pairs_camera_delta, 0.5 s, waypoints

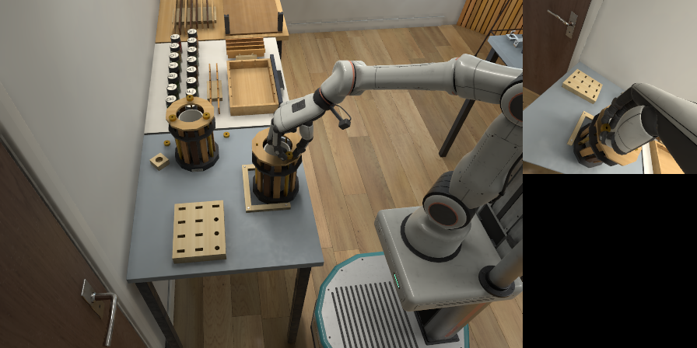R 83 -66 1207, -2 64 77, -100 -2 -1, 14, tips 21 46 177, 34 81 178, 9 81 178, -15 61 79, -31 59 72. Base. Camera 1950, 0 -64 -77

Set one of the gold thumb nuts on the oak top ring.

position x=+0 y=+1 z=+0 rotation rx=+0.4 ry=+0.5 rz=+0.7 grip=+4 thumb thumb_x=+0 thumb_y=-3 thumb_z=+0 index index_x=+0 index_y=+3 index_z=+0 middle middle_x=+0 middle_y=+3 middle_z=+0 ring ring_x=+0 ring_y=+0 ring_z=+0 little little_x=+1 little_y=+0 little_z=+0 | base forward=+0 left=+0 turn_left=+0.0
